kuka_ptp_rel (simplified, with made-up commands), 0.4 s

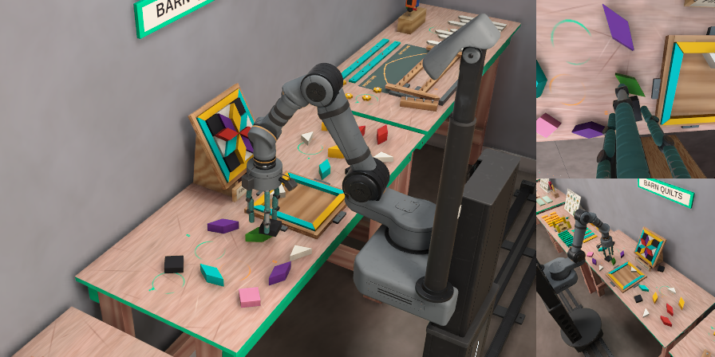R joints 7 -15 21 126 -9 38 -44, 505 28 85, 0 1 -100, 68 -74 0, 62. Torso joints 763. Base. Camera -412 1478 1377, 44 -71 -55, -85 -53 0

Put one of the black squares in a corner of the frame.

PTP_REL {A1 9.73, A2 3.22, A3 -2.14, A4 4.44, A5 1.24, A6 -2.65, A7 -6.27}
GRIP(56.4)
